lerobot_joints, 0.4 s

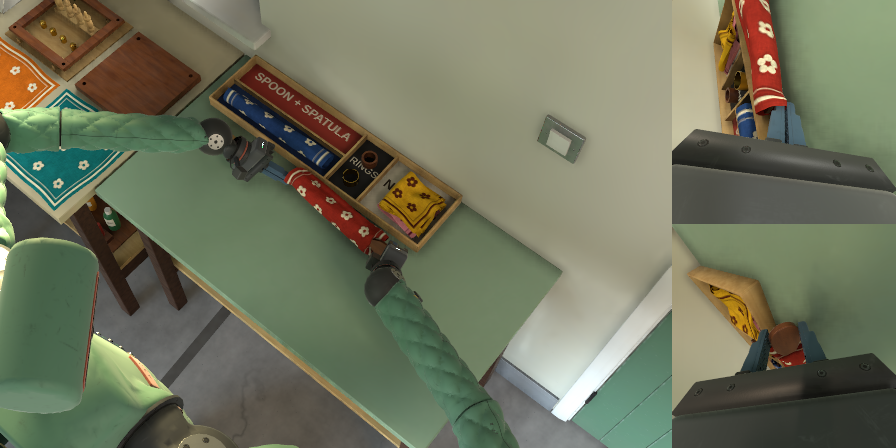R joints 60 48 -92 111 24 -41 -12, 760 -108 39, 61 40 -69, -74 -2 -67, 40. L joints 45 55 -72 99 101 -27 56, 772 213 23, 36 -73 -58, -47 40 -79, 2. Torso joints 736. Base. Camera 16 -562 1809, 36 30 -88, 64 -77 0
{"right_j1.pos": 60.0, "right_j2.pos": 47.9, "right_j3.pos": -91.5, "right_j4.pos": 110.9, "right_j5.pos": 23.6, "right_j6.pos": -40.9, "right_j7.pos": -11.6, "right_grip.pos": 36, "left_j1.pos": 45.4, "left_j2.pos": 55.3, "left_j3.pos": -71.9, "left_j4.pos": 98.8, "left_j5.pos": 101.0, "left_j6.pos": -27.1, "left_j7.pos": 56.3, "left_grip.pos": 2, "t1.pos": 735.8, "forward.pos": 0.0, "left.pos": 0.0, "turn_left.pos": 0.0}

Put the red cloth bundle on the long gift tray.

{"right_j1.pos": 60.0, "right_j2.pos": 47.9, "right_j3.pos": -91.6, "right_j4.pos": 110.7, "right_j5.pos": 23.7, "right_j6.pos": -40.7, "right_j7.pos": -11.8, "right_grip.pos": 0, "left_j1.pos": 45.5, "left_j2.pos": 55.3, "left_j3.pos": -72.2, "left_j4.pos": 98.8, "left_j5.pos": 100.1, "left_j6.pos": -26.5, "left_j7.pos": 57.2, "left_grip.pos": 3, "t1.pos": 735.5, "forward.pos": 0.1, "left.pos": 0.1, "turn_left.pos": 0.0}
